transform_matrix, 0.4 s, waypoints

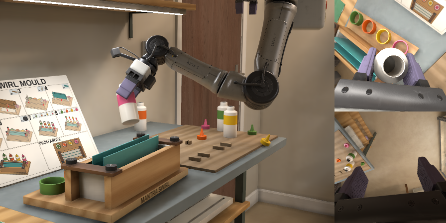R 250 -500 516, 0 0 -100, -49 -87 0, 94. L 467 501 220, 42 50 -76, 22 -87 -44, 50. Base. Camera -35 1707 388, 29 -94 -16, -96 -30 0
right matrix: 0.872 -0.490 0.000 0.250 -0.490 -0.872 -0.002 -0.500 0.001 0.002 -1.000 0.516; gripper: 0.094
left matrix: 0.879 0.224 0.421 0.467 -0.016 -0.869 0.495 0.501 0.477 -0.442 -0.760 0.220; gripper: 0.050
base: 0.000 0.000 0.000

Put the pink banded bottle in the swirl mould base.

right matrix: 0.872 -0.490 -0.001 0.250 -0.490 -0.872 -0.002 -0.500 0.000 0.002 -1.000 0.516
left matrix: 0.682 0.343 0.647 0.484 0.220 -0.939 0.265 0.526 0.698 -0.039 -0.715 0.219; gripper: 0.044
